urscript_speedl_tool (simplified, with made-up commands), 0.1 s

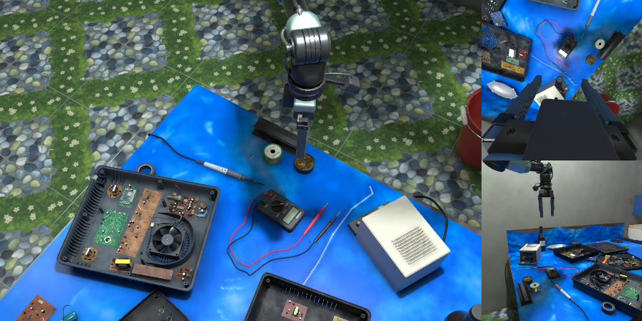R 91 898 635, 0 100 -5, 13 4 99, 80. Camera 1916, -3 84 54, 100 4 0

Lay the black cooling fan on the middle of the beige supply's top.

speedl(in_tool([0.085, -0.085, -0.031, 0.23, -0.04, -0.46]), a=5)
rq_move(0)
